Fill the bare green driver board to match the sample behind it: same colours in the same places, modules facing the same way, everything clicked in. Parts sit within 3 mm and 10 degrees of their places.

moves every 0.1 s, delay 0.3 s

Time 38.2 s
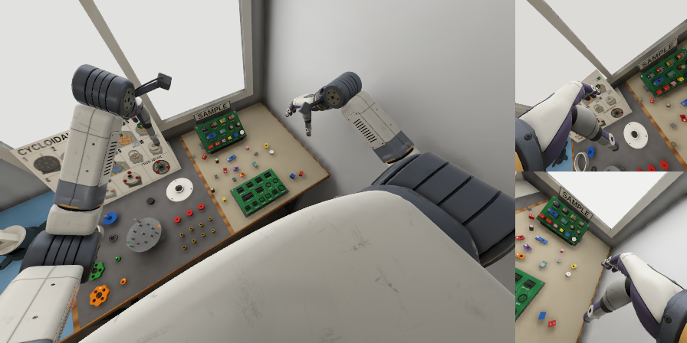C558 R538626380500600500447500585096t515488623i521606624m504606625r487607622l472604602e603601300 L422602350500600500553500415096t515512623i521394624m504394625r487393622l472396602e409597263

hold
R500501500
R500505500e500505500 L500499500e500502502
R500510500e500510500 Le499505504
R500514500e500514500 Le499507506
R500516500e500517500 Le499508507
R500518500e500519500 Le499509508
R500520500e500520500 Le499510508
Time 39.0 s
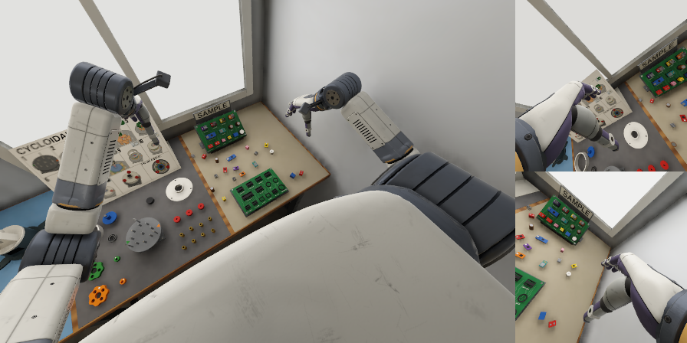C558 R538626380500600500447500585096t515488623i521606624m504606625r487607622l472604602e603602300 L422601350500600500553500415096t515512623i521394624m504394625r487393622l472396602e409597264

R500519500e500519500 Le499509508
R500517500e500517500 L500500500e500508507
R500514500e500514500 Le500506506
R500510500e500510500 L500501500e500505504
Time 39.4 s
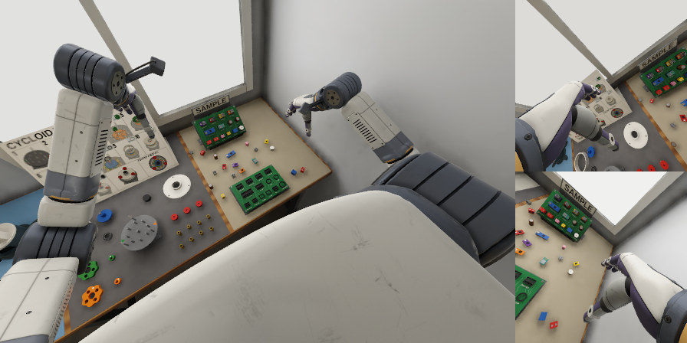C558 R538626380500600500447500585096t515488623i521606624m504606625r487607622l472604602e603601300 L422593350500600500553500415096t515512623i521394624m504394625r487393622l472396602e409593267

hold
hold
hold
hold
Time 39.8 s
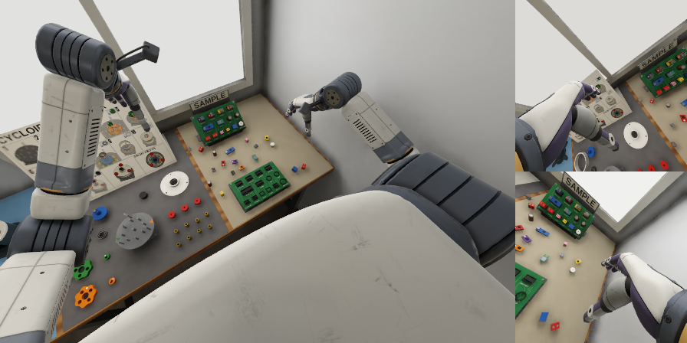C558 R538626380500600500447500585096t515488623i521606624m504606625r487607622l472604602e603602300 L422587350500600500553500415096t515512623i521394624m504394625r487393622l472396602e409590269

hold
hold
Ri501500500m501500500r500484501l500495502
Ri502500500r500456492l502471507
Ri502500500m502500500r502438465l506442491
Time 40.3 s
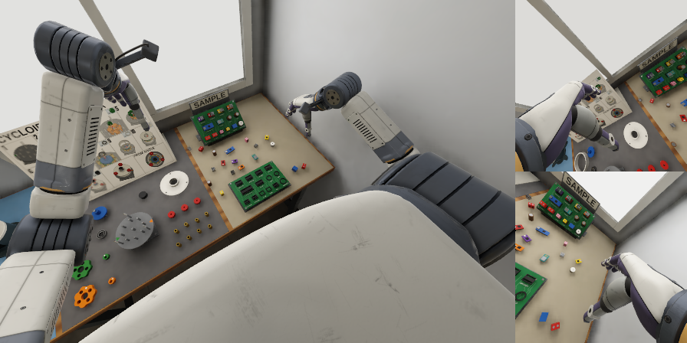C558 R538626380500600500447500585096t515488623i521606624m504606625r487607622l472604602e603601300 L422587350500600500553500415096t515512623i521394624m504394625r487393622l472396602e409589269

Rr503454448l507442463
Rr502480458l504469455
Rr501497481l501494468
Rl500500490
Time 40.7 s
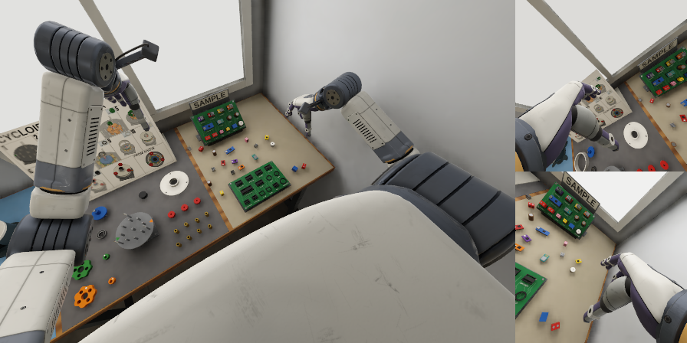C558 R538626380500600500447500585096t515488623i523605624m506606625r489548600l476556603e603601300 L422587350500600500553500415096t515512623i521394624m504394625r487393622l472396602e409589269

Rt500503501i500496501m500496500r500501496l501500495
R500501499500497500500t500512501i500485501m500488500
R500502497500494500500m500488500
R501504494500487500500t500512500i501489500m500488500
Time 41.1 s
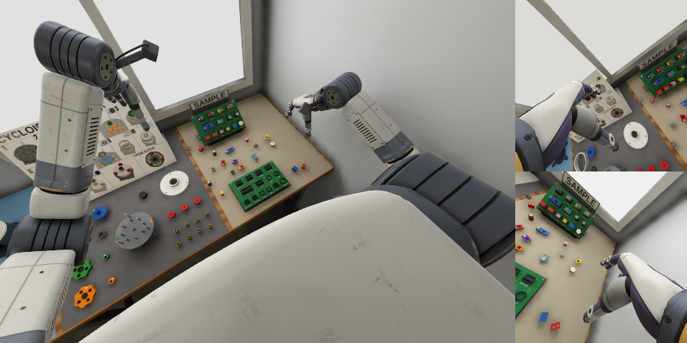C558 R538626380500600500447500585096t515488623i523605624m506606625r490539569l479538562e603601300 L422587350500600500553500415096t515512623i521394624m504394625r487393622l472396602e409589269

R501506491500480500500t500511500i501489500m500488500
R501509488500474500500t500513500i500488500m500488500
R500511486500470500500t500513500i500489500m500488500
R500514486500469500500t500511500i500488500m500488500
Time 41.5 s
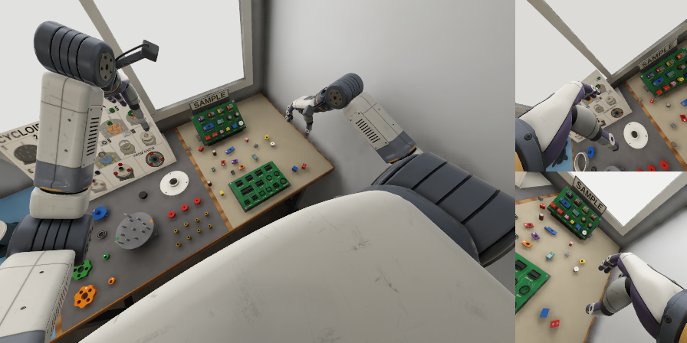C558 R538627378500600500437500578073t515502624i524589626m506591625r490541566l479539559e604600299 L422587350500600500553500415096t515512623i521394624m504394625r487393622l472396602e409589269

R500516485500469501500t500510500i500488500m500488500
R500517485499470501500t500509500i500494500m500490500e500498504
R501517486499470500500t500508500i500496500m500495500e497500506
R501518486500469500500t500503500m500497500
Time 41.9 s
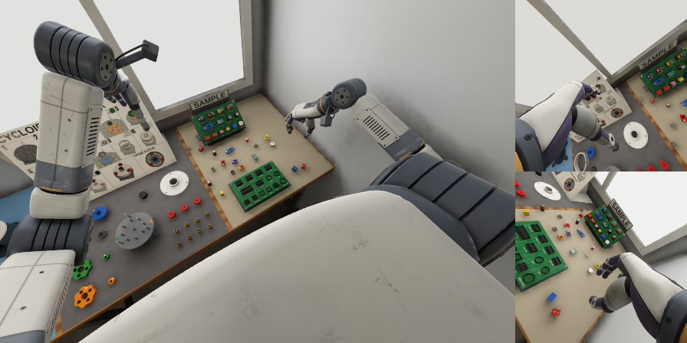C558 R538632373500600500411500546042t515517624i524573626m506575625r490541566l479539559e608596299 L422587350500600500553500415096t515512623i521394624m504394625r487393622l472396602e409589269

R500518486500469500500t500499500
R500519485500469500500t500504499i500497499m500496499r500500499
R501518486500469500500t500502500i500499500m500499500r500499500
R501518486500469500500t500507499i499497499m500498499r500500499l500500499
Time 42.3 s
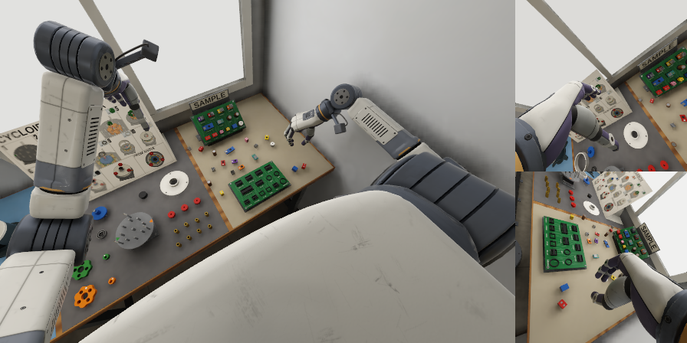C558 R538639367500600500400500506028t515525624i524567626m506568625r490541566l479539559e607595301 L422587350500600500553500415096t515512623i521394624m504394625r487393622l472396602e409589269

R501518487500469500500t500500501i500501500m500501500r500500501l500500501
R501518486500470500500t500499500
R500517486499470500500l500500501
R499515487499474500500
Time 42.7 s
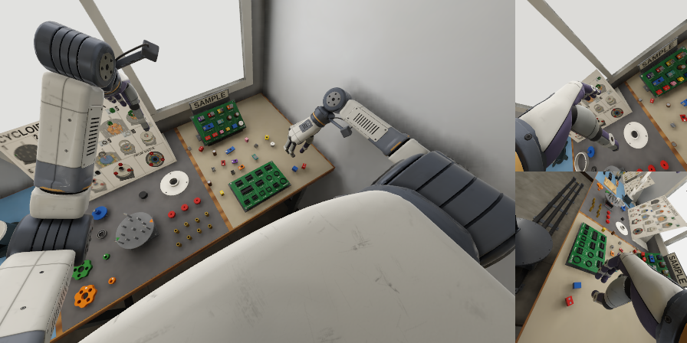C558 R538645362500600500405500469023t515528624i524566625m506566625r490540566l479539559e605595306 L422587350500600500553500415096t515512623i521394624m504394625r487393622l472396602e409589270

R500513491500479500500r500500499
R500511494500487500500
R500509497500493500500
R500507498
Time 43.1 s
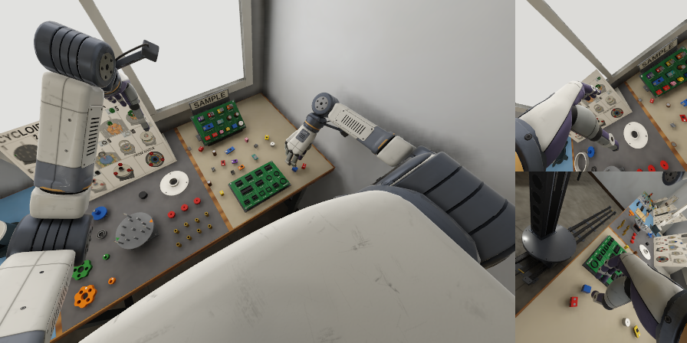C558 R538653356500600500427499431025t515527624i524567625m506566625r490540567l479539560e600597310 L422587350500600500553500415096t515512623i521394624m504394625r487393622l472396602e409589269

R500505499
hold
hold
hold
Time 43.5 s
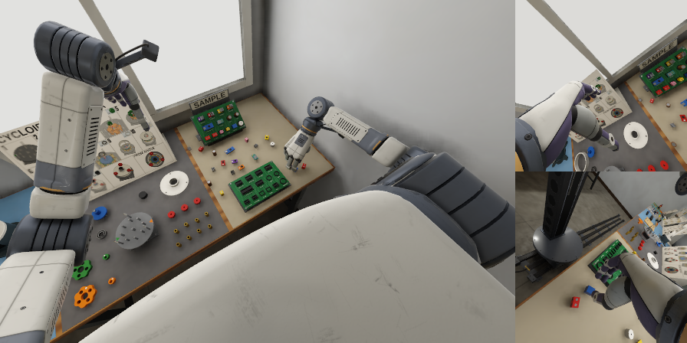C558 R538656354499600500434499425025t515527624i524567625m506566625r490540566l479539560e598598311 L422587350500600500553500415096t515512623i521394624m504394625r487393622l472396602e409589269

R503503503500499499500
R504507506500498499500
R503511505
R501514502
R500515500
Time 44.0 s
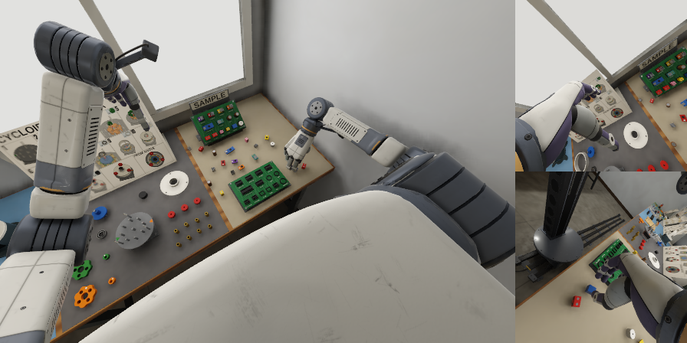C558 R539657355500600500435500424025t515527624i524567625m506566625r490540566l479539560e598598311 L422587350500600500553500415096t515512623i521394624m504394625r487393622l472396602e409589269

R500513500
R500508500
R501505500t500504500i500496500m500496500
R500502500
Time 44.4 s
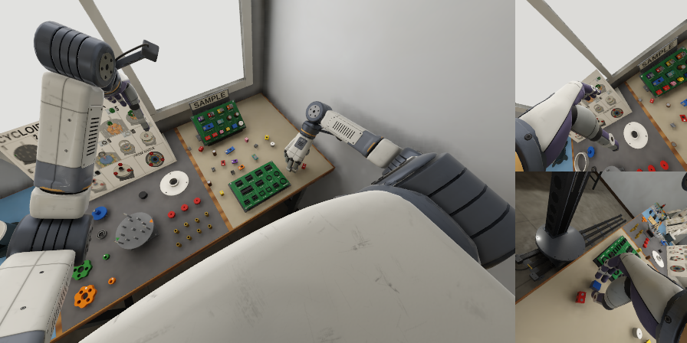C558 R539662356500600500435500424025t515527624i524567625m506566625r490540566l479539560e596600312 L422587350500600500553500415096t515512623i521394624m504394625r487393622l472396602e409589269

Rt500504500i500496500m500496500
Rt500503500i500496500m500496500
Rt500503500i500496500m500496500
Rt500503500i500495500m500496500
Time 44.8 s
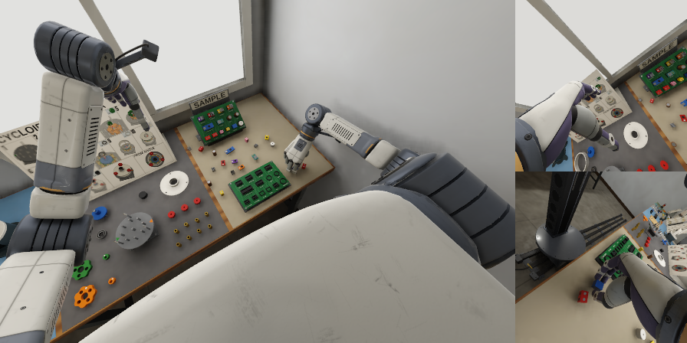C558 R540664356500600500435500424018t515530624i524563625m506563625r490540566l479539560e595601312 L422587350500600500553500415096t515512623i521394624m504394625r487393622l472396602e409589269

Rt500501500i500499500m501500500
Rt500506498i499498499m500498499r500500499l500500499
Rt501511497i499496498m500496498r500500497l501500497
Rt501513496i499495498m499494497
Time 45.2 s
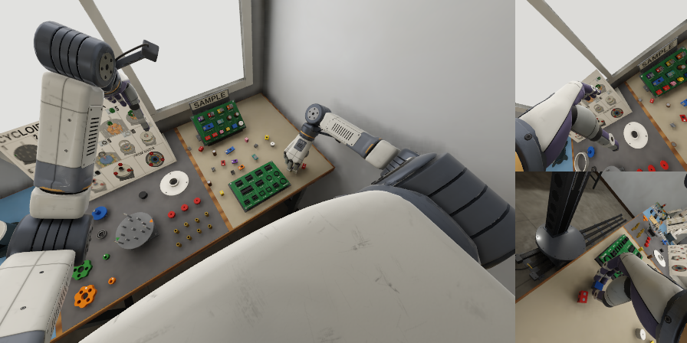C558 R539664356500600500435500424013t515531625i524560626m506560626r490540566l479539560e595601312 L422587350500600500553500415096t515512623i521394624m504394625r487393622l472396602e409589269

R500499500t501511496i499494498r500500497l501501497
R500493500t501512496m500494497r500500497l501500497
R500485500t501511497i499493498m500494498r500500497l501500498
R499476499500502500500r500500497l500500498
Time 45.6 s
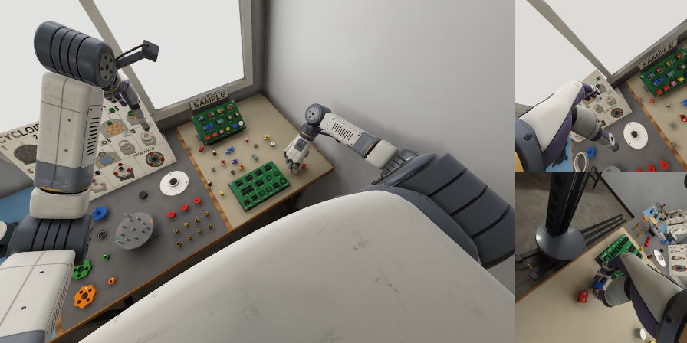C558 R540664356500600500435500424012t515533624i524560625m506560625r490540563l479539557e595601312 L422587350500600500553500415096t515512623i521394624m504394625r487393622l472396602e409589269

R498472497500506500500
R494473494500516500500i499494498r500501497l500500498
R491479491500525500500
R487489488500533500500t501512496l500501498
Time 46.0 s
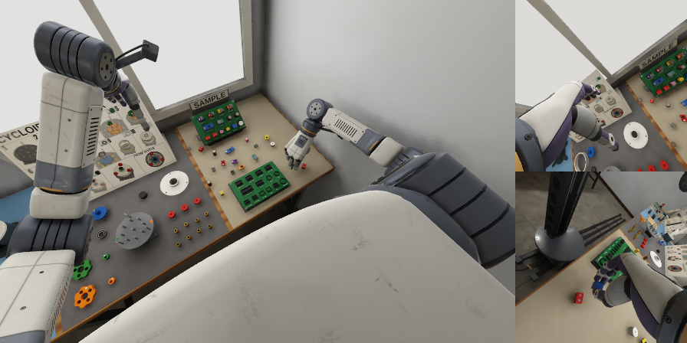C558 R539657356500600500434500425011t515533624i524559625m506559625r490540560l479539554e597599312 L422587350500600500553500415096t515512623i521394624m504394625r487393622l472396602e409589269

R485496486501538500500
R484500485501541501500r499501499e515509460
R484500484500542501500e510512457
R484500484500541501500r500501499l500501499e505515457
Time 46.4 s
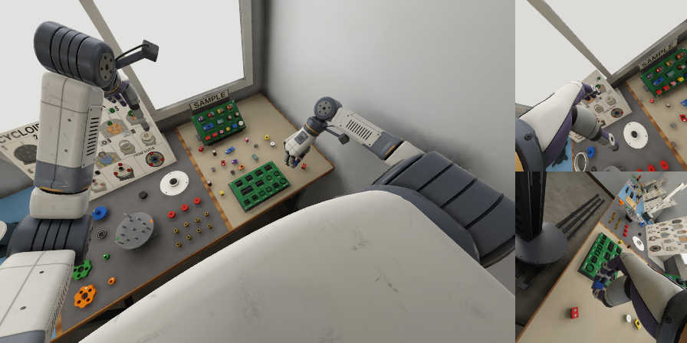C558 R535650352501600500411501454011t515533624i524559625m506559625r490541557l479540552e604596306 L422587350500600500553500415096t515512623i521394624m504394625r487393622l472396602e409589269

R484500485500542500500e499518456
R484501485501542500500e490524454
R484500485501542500500r499501499e479531451
R484502484500541500500e467536448
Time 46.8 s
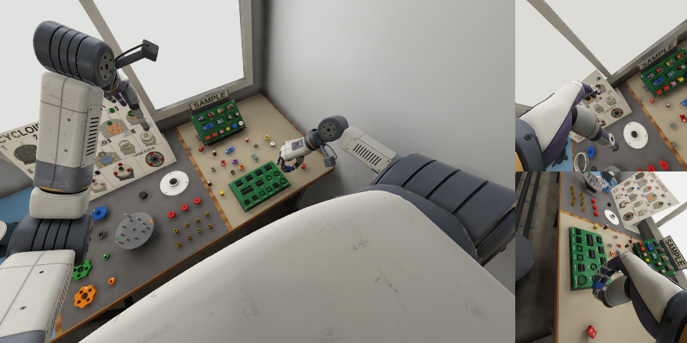C558 R529650346501600500400501509011t515533624i524559625m506560625r490542556l478541551e608600290 L422587350500600500553500415096t515512623i521394624m504394625r487393622l472396602e409589269

R484505485500541500500
R486511487500535500500
R489515490500527500500
R493515494500516499500
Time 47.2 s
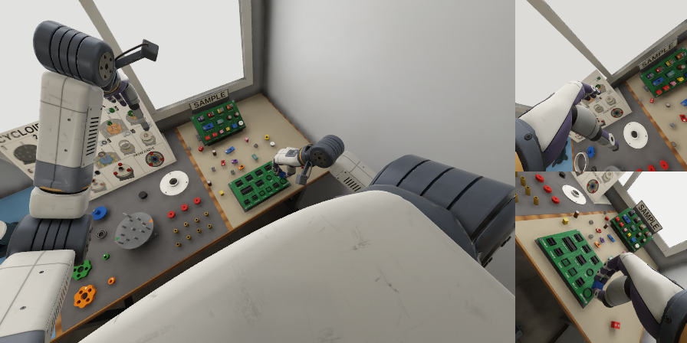C558 R523651340500600500421500562011t515533624i524559625m506560625r490543556l478541551e601611271 L422587350500600500553500415096t515512623i521394624m504394625r487393622l472396602e409589269

R497512497500508499500
R499507499
hold
hold
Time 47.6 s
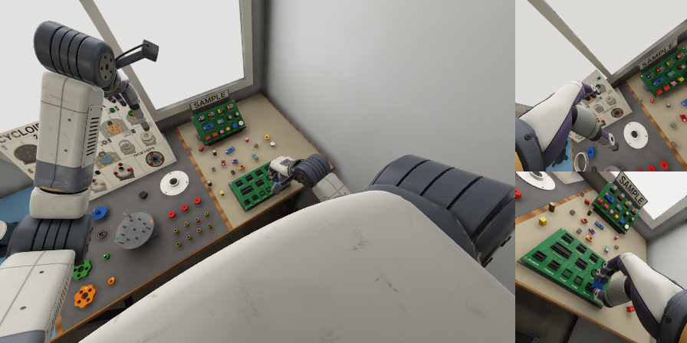C558 R519655337500600500445500583011t515533624i524559625m506560625r490543556l478541551e586621255 L422587350500600500553500415096t515512623i521394624m504394625r487393622l472396602e409589269

hold
R498502501
R497503502
R498504501500501500500
R499504500
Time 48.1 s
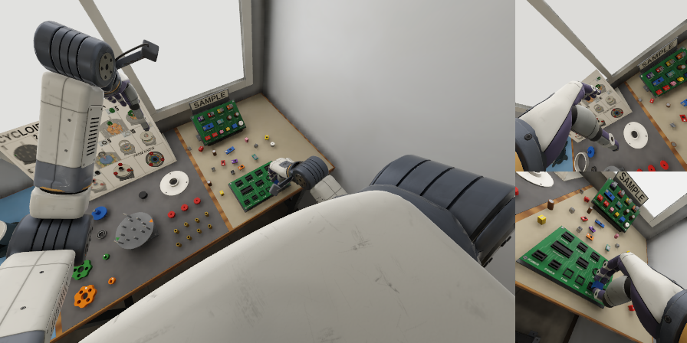C558 R519657336500600500447500585011t515533624i524559625m506560625r490543556l478541551e584622254 L422587350500600500553500415096t515512623i521394624m504394625r487393622l472396602e409589269

R500504499
R500504500
R500504500
R500504500
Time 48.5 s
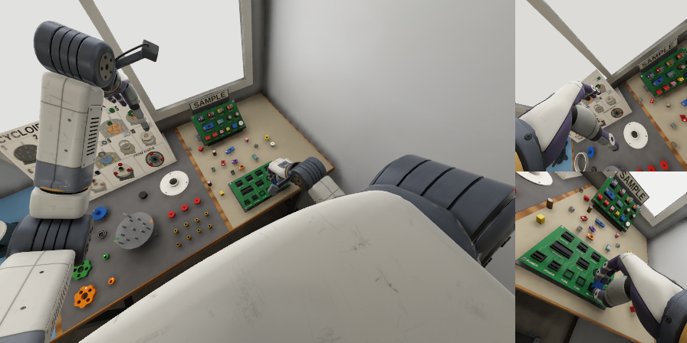C558 R518659337500600500447500585011t515533624i524559625m506560625r490543556l478541551e583622253 L422587350500600500553500415096t515512623i521394624m504394625r487393622l472396602e409589269

R500502501t502512497
hold
hold
R500504501t503520493i498491497m499491495r500500501
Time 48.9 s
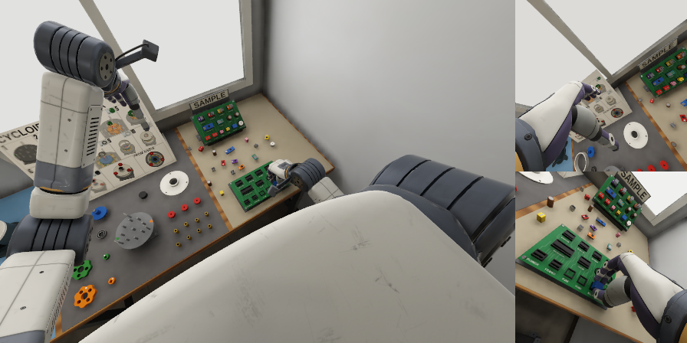C558 R518660337500600500447500585011t515533624i524559625m506559625r490543556l478541551e583622253 L422587350500600500553500415096t515512623i521394624m504394625r487393622l472396602e409589269

R500506501t504528488i497487495m499487493
R500509501t504529488
R500512501500500500500r500501500
R500515502
R500517502t503528488m499488495
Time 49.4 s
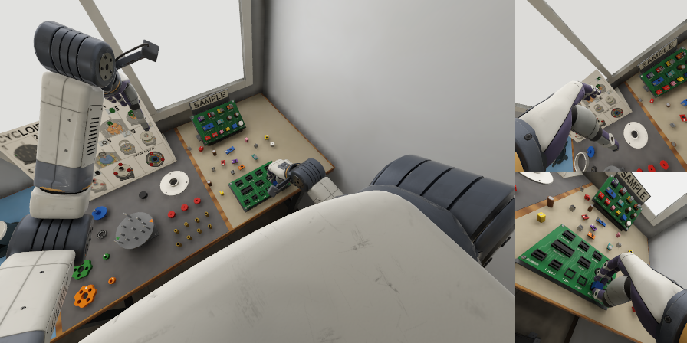C558 R518660337500600500447500585010t515533624i523558625m506558624r490542556l478541551e583622254 L422587350500600500553500415096t515512623i521394624m504394625r487393622l472396602e409589270

R500517502
R501515502
R501509502
R502503501
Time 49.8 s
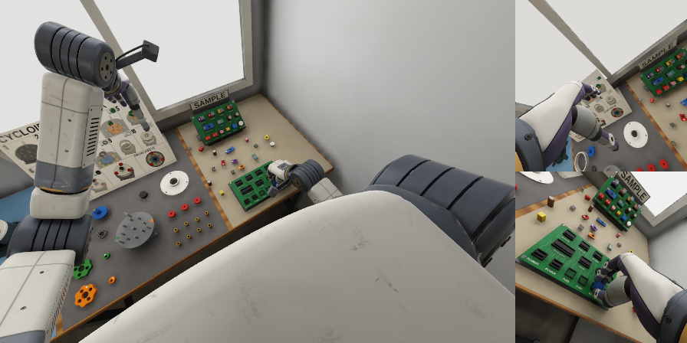C558 R518661338500600501447499585010t515532624i523557624m506557623r490543556l478541551e582622254 L422587350500600500553500415096t515512623i521394624m504394625r487393622l472396602e409590271

R502500501
R502498501
R501497501
hold
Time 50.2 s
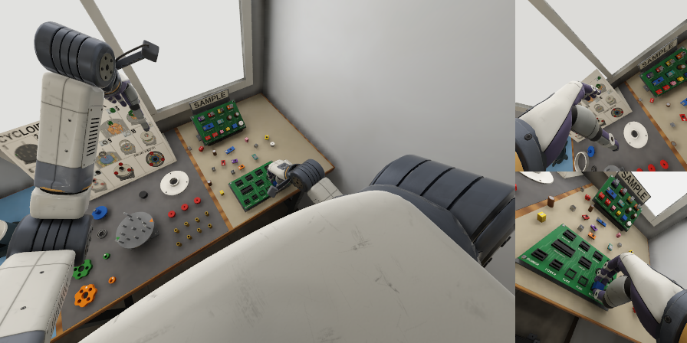C558 R518661337500600500447500585010t514532624i522557624m505557624r490543556l478541551e583622254 L422587350500600500553500415096t515512623i521394624m504394625r487393622l472396602e409589270

R501498501
hold
hold
R501499501t503524491i499489496m501490495r500500499
R501500501t502517495i499492498m500493497
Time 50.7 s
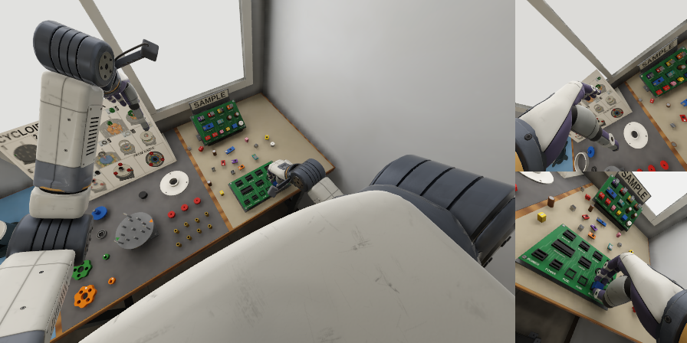C558 R518660336500600500447500585010t515532624i523558625m505558624r490543556l478541551e583622253 L422587350500600500553500415096t515512623i521394624m504394625r487393622l472396602e409589269

Rt500506498i500497499m500498499r500500499
Rt499499500i499501500m499501500r500500501
Rt500497500i499503500m499503500
Rt500497500i499504500m499504500
hold
Rl500500501
Ri501502500m501502500r500499502l500499503
